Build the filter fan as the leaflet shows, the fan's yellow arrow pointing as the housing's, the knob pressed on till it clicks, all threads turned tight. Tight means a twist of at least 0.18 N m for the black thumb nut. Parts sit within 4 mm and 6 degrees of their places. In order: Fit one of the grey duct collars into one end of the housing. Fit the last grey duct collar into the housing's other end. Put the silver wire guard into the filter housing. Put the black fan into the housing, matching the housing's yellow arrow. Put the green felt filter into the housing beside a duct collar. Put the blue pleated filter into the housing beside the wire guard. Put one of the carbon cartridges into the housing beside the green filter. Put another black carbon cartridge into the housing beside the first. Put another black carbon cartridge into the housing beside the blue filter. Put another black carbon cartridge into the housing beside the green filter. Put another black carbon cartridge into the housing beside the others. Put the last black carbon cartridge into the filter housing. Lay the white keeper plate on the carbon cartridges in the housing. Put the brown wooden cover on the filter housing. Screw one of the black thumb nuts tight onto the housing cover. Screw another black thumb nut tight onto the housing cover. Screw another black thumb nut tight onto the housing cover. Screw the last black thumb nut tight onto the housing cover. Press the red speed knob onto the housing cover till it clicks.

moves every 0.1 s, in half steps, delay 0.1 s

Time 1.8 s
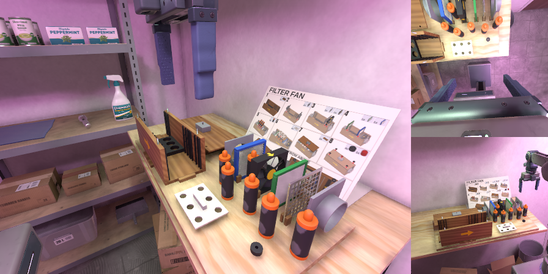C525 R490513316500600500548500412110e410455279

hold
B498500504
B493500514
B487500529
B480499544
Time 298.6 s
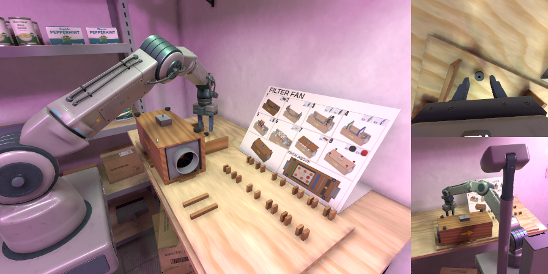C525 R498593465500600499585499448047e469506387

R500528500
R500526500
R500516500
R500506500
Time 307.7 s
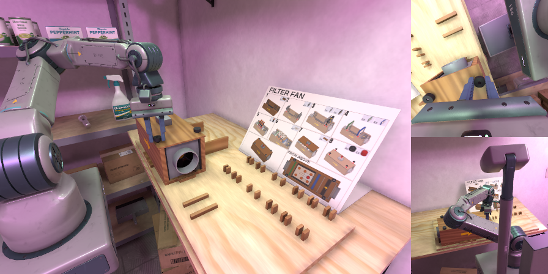C525 R460563381500600501401500488025e376503407

R502502498498610500500e503514508
R502502498498610500500e500500500
R502502498498612500500e500504502
R502502498498604500500e500502502
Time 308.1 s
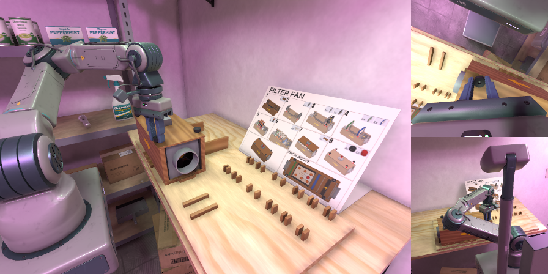C525 R460563381500600500422500563025e377508410

R502502498498566500500
R502502498500526500500
hold
hold
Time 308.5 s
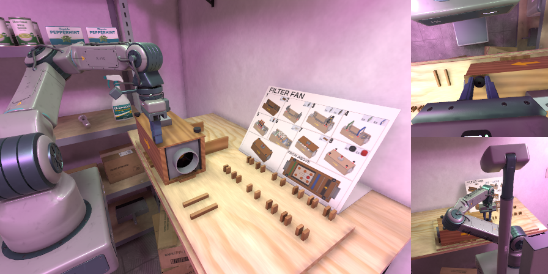C525 R460563381499600500453499588025e377508410

R503502496498498500510
hold
hold
hold
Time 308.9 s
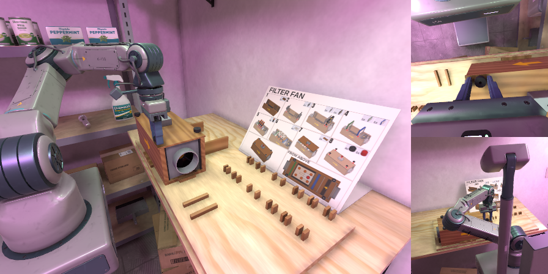C525 R460563381500600500453500588035e377508410

R500500500500492500500
R500498502500454500500
R500498502500412500500
R498498500502392500500e486428450
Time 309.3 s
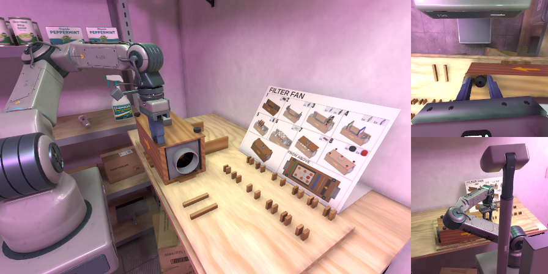C525 R460563381500600499434500576035e377506409

R500498500502388500500
R500498502500386500500e495430443
R500498502500386500500
R500498502500386500500e505432434
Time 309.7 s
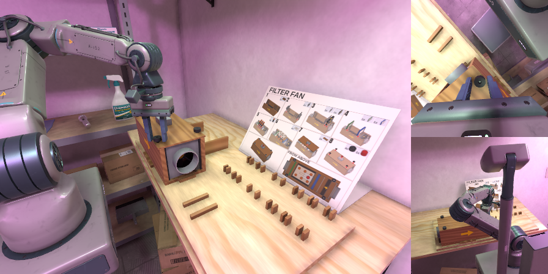C525 R460563381500600500400500503035e375490397

R500498500500386500500
R500498500500386500500
R500498500500388500500e522436424
R500500500500388500500
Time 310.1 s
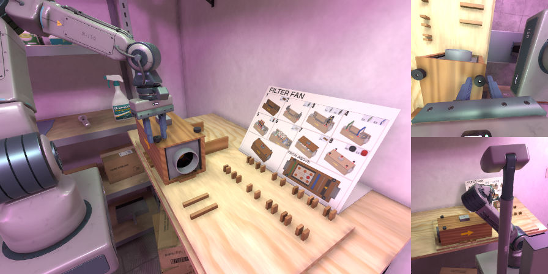C525 R460563381500600500431500428035e377475382

R500500500500388500500e532446422
R500500500500386500500
R500498500500386500500e543456419
R500500500500388500500
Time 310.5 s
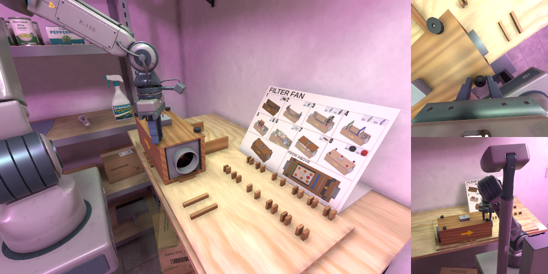C525 R460563381500600500506500400035e383463365

R500500500500388500500e548470426
R500500500500388500500
R500498500500388500500e542482443
R500500500500386500500
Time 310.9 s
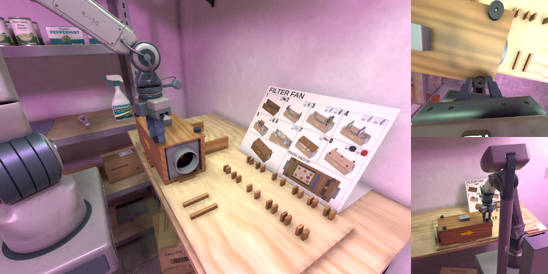C525 R460563381500600500578500437035e393456349

R500500500500386500500e529492465
R500500500498388500500
R500498500498388500500
R500500500500386500500
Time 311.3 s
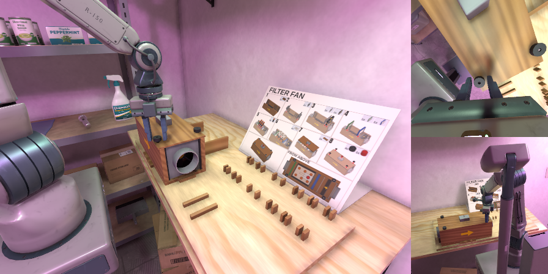C525 R460563381500600500599500515035e400454340

R500500500500386500500
R500500500500388500500
R498500500500388500500e501500496
R500500500500386500500
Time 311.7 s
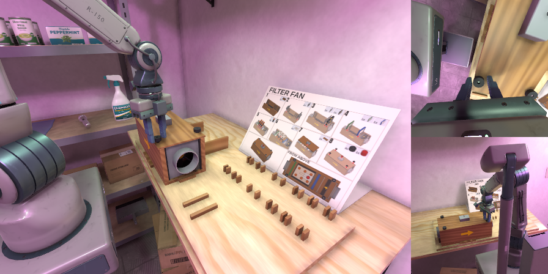C525 R460563381500600500556500583035e403454337

R500500500500394500500
R500500500500432500500
R500500500500474500500
hold
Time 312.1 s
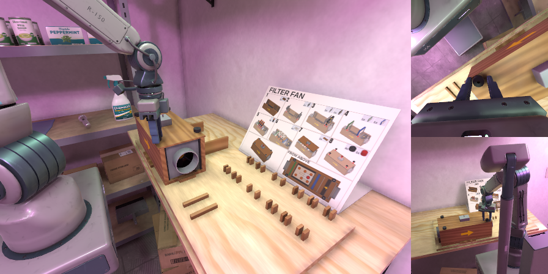C525 R460563381500600500498500600035e404454336

hold
R500500500500502500465
hold
hold
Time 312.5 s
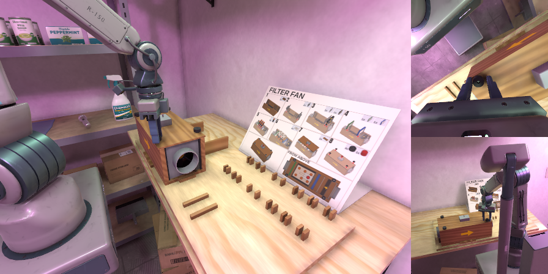C525 R460563381500600499498501600024e404454336

hold
R499500504502506500500
R500500502502546500500
R500500502500588500500
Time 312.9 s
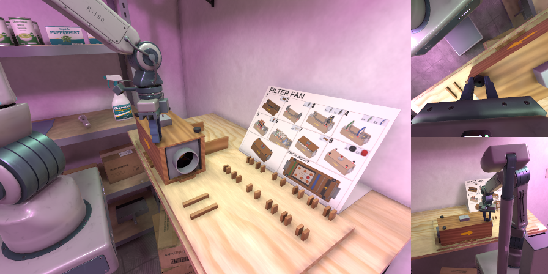C525 R460563381500600500503500600024e403454336

R500500502500610500500e493502509
R500500502502614500500
R500500502500616500500
R500500502500614500500
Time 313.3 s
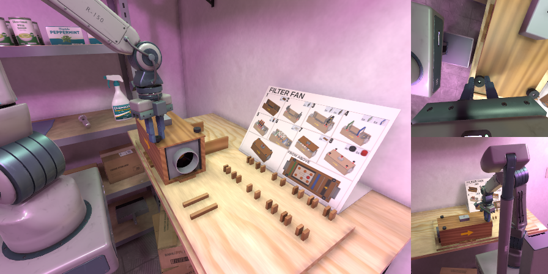C525 R460563381500600500573501568024e402454338

R500500502500614498500e486502516
R500500502500614498500
R500500502500614500500e481504524
R500500502500614500500
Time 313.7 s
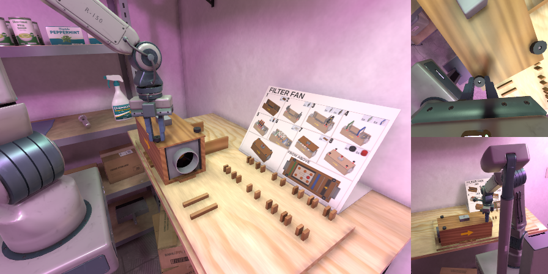C525 R460563381500600500600500492024e400454340

R500500502500614498500e469510538
R500500502500614500500e461514549
R500500502500614500500
R500500502500614498500e452526570
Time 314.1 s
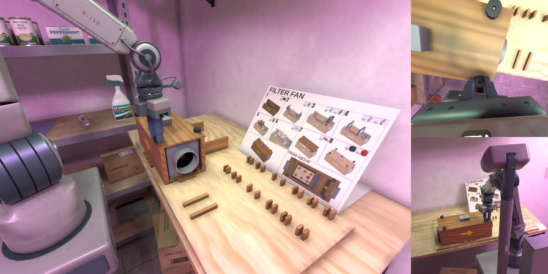C525 R460563381499600500561500421024e394456348

R500500502500614500500
R500500502498614500500e452540587
R500500502498612500500
R500500502498612500500e458556589
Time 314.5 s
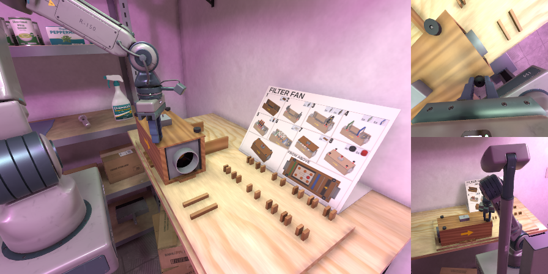C525 R460563381500600500483500402024e384462363

R500502502498614500500
R500502502498614500500
R500502502498614500500e477568584
R500502500498612500500
